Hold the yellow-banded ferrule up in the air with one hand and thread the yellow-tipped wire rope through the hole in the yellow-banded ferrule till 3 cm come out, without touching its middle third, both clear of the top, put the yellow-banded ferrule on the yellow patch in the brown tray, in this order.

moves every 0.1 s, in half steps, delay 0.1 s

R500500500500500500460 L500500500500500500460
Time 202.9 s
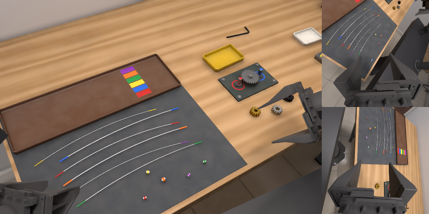C551 R563634349428568510462449577075 L463628309557570542582451472075

R492502498501490496460 L498502508502506502460
R479504494502474490460 L494506521503516505460
R462508488506452483473 L488510540508530512466
R446510485509432477500 L484516560512544519500
R437514481513418474500 L482520570518550524500
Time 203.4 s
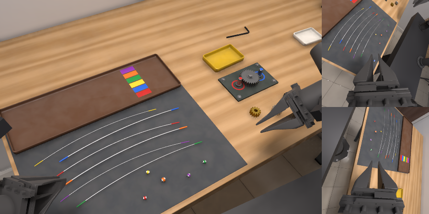C551 R557635348432573496443451566015 L462629314559572537580455459015

R435518480518414473500 L481524572519550524500
R437520477519414475500 L480524569521550525500
R435522476521412476500 L477524571525550526500
R432522476523412478500 L477524573527548526500
R431522478526414481500 L481524574527546526500
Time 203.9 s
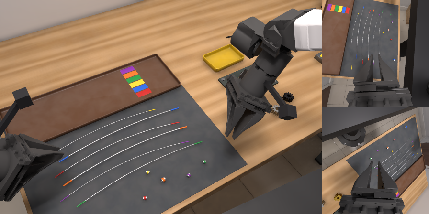C551 R541639344461587471408460502015 L457634331557578526561481424015

R428522481528412483500 L482524576527546526500
R428520483530412486500 L480526576527546526500
R428520485530412486500 L480526567527542526500
R429522485531414486500 L482522558524536523500
R429530487531416486500 L487516544519528518500
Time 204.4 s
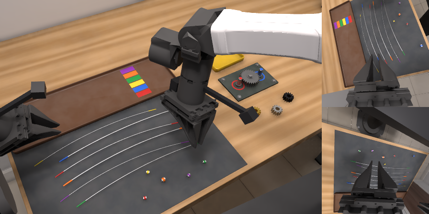C551 R521644340494598480435481427015 L452639349549583526529513405015

R425538487533414486500 L490516539514522513500
R429544489529426490500 L495514524509514508500
R434550493522444492500 L497510514
R448552495513466495500
R463552501
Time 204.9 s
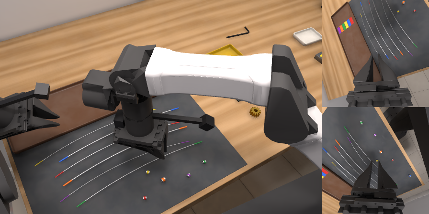C551 R505652338504600501479502402015 L450640353547584527518521404015

R477546503
R483538505
R487528503
R491520504
R499514506
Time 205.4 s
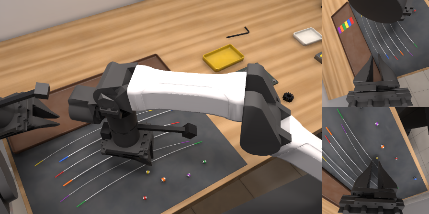C551 R499660339504600502483503402015 L450640353547584527518521404015

R500512502500498498500
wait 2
R504514503
R500526502499500496500
R498540502495502495500
R496542499495502495500
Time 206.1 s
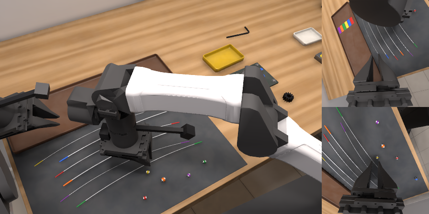C551 R498661339504600502483503402015 L450640353547584527518521404015

R496536499495502497500
R496526501
R498520502496502499500
hold
R500512502498502498500
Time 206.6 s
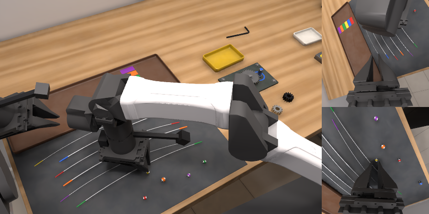C551 R497668339506600499482500402015 L450640354547584527518521404015

hold
hold
R500506498498502500500
R498502498498502502500
R500506498
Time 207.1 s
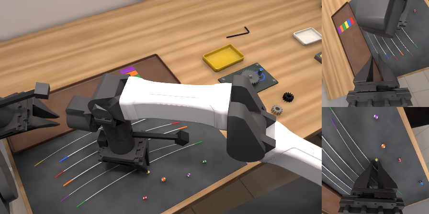C551 R496668339506600498482499402015 L450640354547584527518521404015

R502510498
R502508500500502502500
R498506500
R498504500
R496500501
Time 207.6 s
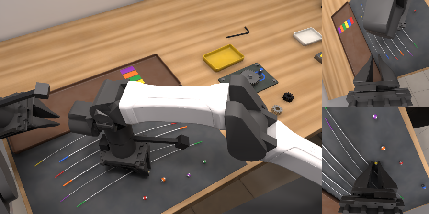C551 R497671338506600498481499402015 L450640354547584527518521404015

hold
R498500500
hold
hold
R498500502500502502484
hold
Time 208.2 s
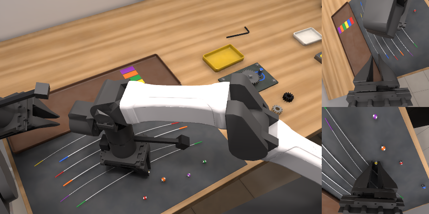C551 R497672338506600498481499402015 L450640354547584527518521404015

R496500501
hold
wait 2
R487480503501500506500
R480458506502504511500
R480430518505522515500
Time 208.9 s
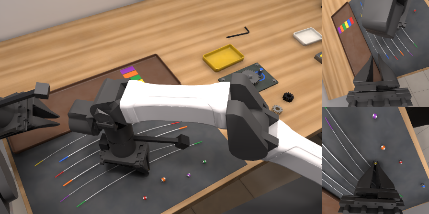C551 R496669339504600498481499402007 L450640354547584527518521404015

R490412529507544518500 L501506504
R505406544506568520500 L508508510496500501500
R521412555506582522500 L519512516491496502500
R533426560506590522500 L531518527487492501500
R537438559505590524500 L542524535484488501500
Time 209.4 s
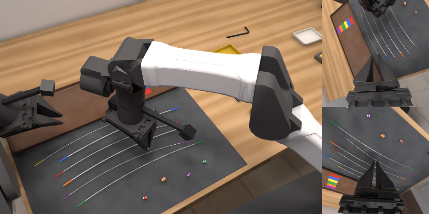C551 R497653347492600503438498422007 L453641355546585525520518404015

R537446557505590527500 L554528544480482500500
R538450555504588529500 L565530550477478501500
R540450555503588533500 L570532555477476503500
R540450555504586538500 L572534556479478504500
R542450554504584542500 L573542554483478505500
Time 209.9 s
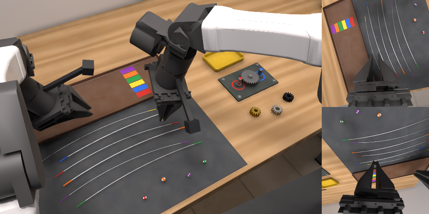C551 R506642361477596518403479485007 L467647366542589517536501407015

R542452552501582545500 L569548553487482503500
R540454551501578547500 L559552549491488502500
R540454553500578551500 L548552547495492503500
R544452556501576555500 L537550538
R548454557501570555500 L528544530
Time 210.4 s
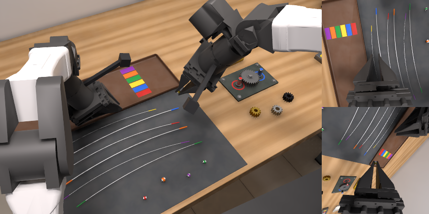C551 R516631373461583540429445545007 L481657377539591515546495412015

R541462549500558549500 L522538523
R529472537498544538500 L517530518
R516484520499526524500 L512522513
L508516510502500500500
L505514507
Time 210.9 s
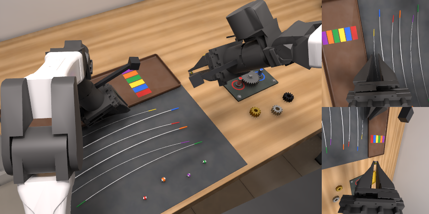C551 R523625382454570554470430565007 L485663381539591515546495412015

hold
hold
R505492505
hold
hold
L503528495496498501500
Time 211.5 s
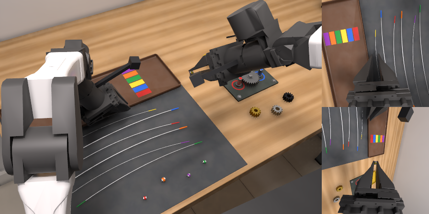C551 R523625382454570554470430565007 L485663382538591517546497411015

L506540493493498503500
L504544493
L501540494
L501532494496500501500
L503526495
